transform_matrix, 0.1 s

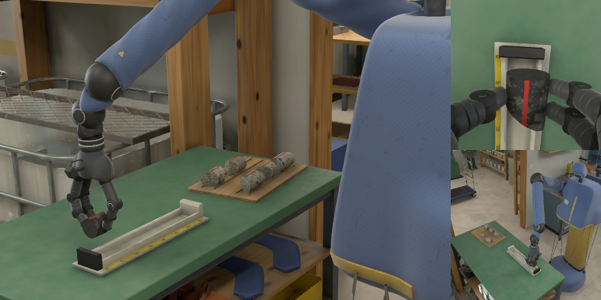R 785 226 966, 0 0 -100, 100 8 0, 42, tips 0 -31 176, 15 33 178, -15 33 178. Base. Camera -567 1261 1644, 64 -71 -29, -75 -66 -3
matrix: -0.083 0.997 0.001 0.785 0.997 0.083 -0.001 0.226 -0.001 0.001 -1.000 0.966; gripper: 0.042; thumb: 0.000 -0.031 0.176; index: 0.015 0.033 0.178; middle: -0.015 0.033 0.178
base: 0.000 0.000 0.000

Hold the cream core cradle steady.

matrix: -0.083 0.997 -0.003 0.784 0.997 0.083 -0.003 0.226 -0.003 -0.004 -1.000 0.960; gripper: 0.028; thumb: 0.000 -0.008 0.168; index: 0.015 0.014 0.173; middle: -0.015 0.014 0.173
base: 0.000 0.000 -0.001
